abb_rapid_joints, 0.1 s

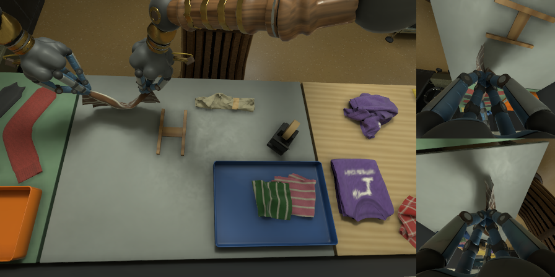R joints 94 105 -125 123 109 -44 -122, 404 -472 172, 3 36 -93, -66 71 25, 0, tips 0 -9 180, 11 1 182, 1 9 183, -9 0 183. L joints -6 95 -116 116 63 -51 10, 388 -276 168, 8 -35 -93, 55 80 -25, 0, tips 0 9 181, 13 -2 182, 1 -7 183, -9 0 184. Torso joints 424. Base. Camera 824 -112 800, -37 7 -93, 1 100 7
T_ROB_R: MoveAbsJ [93.9,105.0,-125.4,123.5,109.3,-43.9,-121.6], vmax, fine, tool0;
T_ROB_R: g_MoveTo 0.0;
T_ROB_R: Set_thumb [0.0,-9.2,180.0];
T_ROB_R: Set_index [11.4,0.9,182.4];
T_ROB_R: Set_middle [0.5,8.9,183.2];
T_ROB_R: Set_ring [-8.9,-0.1,183.1];
T_ROB_L: MoveAbsJ [-5.6,94.6,-116.5,115.8,62.9,-50.8,9.7], vmax, fine, tool0;
T_ROB_L: g_MoveTo 0.0;
T_ROB_L: Set_thumb [0.0,8.7,181.0];
T_ROB_L: Set_index [12.6,-1.6,181.7];
T_ROB_L: Set_middle [0.9,-7.5,182.7];
T_ROB_L: Set_ring [-9.5,0.0,183.5];
Set_torso [423.7];
Set_base [0.0,0.0,0.0];

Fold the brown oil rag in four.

T_ROB_R: MoveAbsJ [96.1,106.3,-126.2,126.7,108.1,-43.3,-122.6], vmax, fine, tool0;
T_ROB_R: Set_thumb [0.0,18.0,161.7];
T_ROB_R: Set_index [-30.2,0.1,150.9];
T_ROB_R: Set_middle [0.2,-34.6,152.2];
T_ROB_R: Set_ring [34.5,0.1,152.0];
T_ROB_L: MoveAbsJ [-4.7,95.8,-116.8,118.8,63.6,-49.9,6.7], vmax, fine, tool0;
T_ROB_L: Set_thumb [0.0,-20.5,160.7];
T_ROB_L: Set_index [-29.2,-0.1,150.8];
T_ROB_L: Set_middle [0.0,36.5,151.5];
T_ROB_L: Set_ring [36.3,-0.2,151.8];
Set_base [-0.1,-0.2,0.0];
